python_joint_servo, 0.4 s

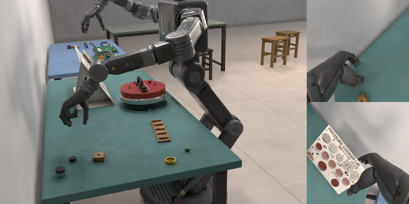R joints 72 83 -46 119 91 -78 16, 393 -345 359, 0 0 -100, 94 34 0, 96, tips 15 -12 123, 21 106 124, 4 106 125, -13 107 122, -28 104 102. L joints 75 61 -87 72 87 -41 0, 572 427 122, -1 -1 -100, -98 19 1, 39, tips 16 -19 125, 24 -74 125, 6 -74 125, -9 -40 66, -21 -39 60. Torso joints 351. Base. Camera 593 1636 609, -24 -91 -34, -96 27 -5
right.servo_j([1.260, 1.446, -0.797, 2.072, 1.580, -1.366, 0.282])
right.gripper.move(0.096)
right.move_thumb(0.015, -0.012, 0.123)
right.move_index(0.021, 0.106, 0.124)
right.move_middle(0.004, 0.106, 0.125)
right.move_ring(-0.013, 0.107, 0.122)
right.move_little(-0.028, 0.104, 0.102)
left.servo_j([1.307, 1.071, -1.520, 1.262, 1.513, -0.712, -0.004])
left.gripper.move(0.039)
left.move_thumb(0.016, -0.019, 0.125)
left.move_index(0.024, -0.074, 0.125)
left.move_middle(0.006, -0.074, 0.125)
left.move_ring(-0.009, -0.040, 0.066)
left.move_little(-0.021, -0.039, 0.060)
torso.move(0.351)
base.move(0.000, 0.000, 0.000)

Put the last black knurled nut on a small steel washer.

right.servo_j([1.261, 1.446, -0.797, 2.072, 1.581, -1.367, 0.282])
left.servo_j([1.219, 0.924, -1.508, 0.868, 1.613, -0.613, -0.106])
left.move_thumb(0.015, -0.020, 0.125)
